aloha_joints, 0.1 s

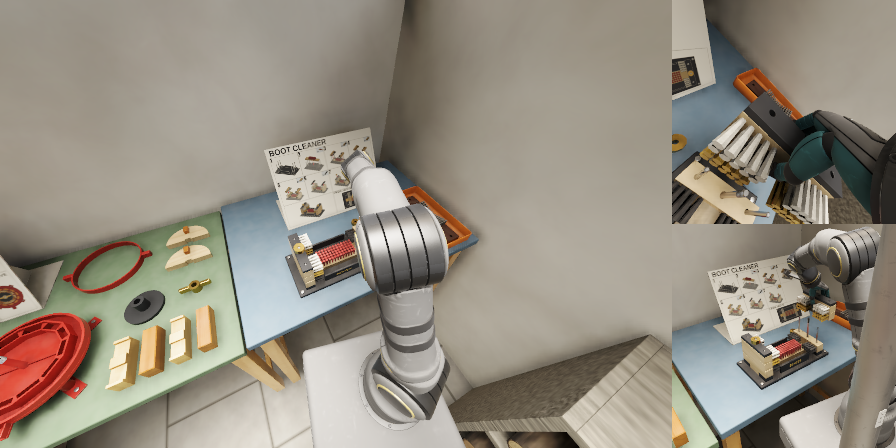R joints -37 15 -45 102 -29 59 88, 473 -115 175, 0 1 -100, 17 -99 -1, 24, tips 12 20 104, 21 56 105, 5 57 105. Torso joints 506. Base. Camera 17 140 658, 66 -16 -74, -23 -97 0
[-0.651, 0.266, -0.784, 1.787, -0.502, 1.037, 1.539, 0.30, 0.012, 0.020, 0.104, 0.021, 0.056, 0.105, 0.005, 0.057, 0.105, 0.506, 0.000, 0.000, 0.000]

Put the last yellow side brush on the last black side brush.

[-0.691, 0.260, -0.767, 1.780, -0.499, 1.101, 1.573, 0.12, 0.014, 0.046, 0.095, 0.018, 0.042, 0.100, 0.004, 0.045, 0.100, 0.506, 0.000, 0.000, 0.000]
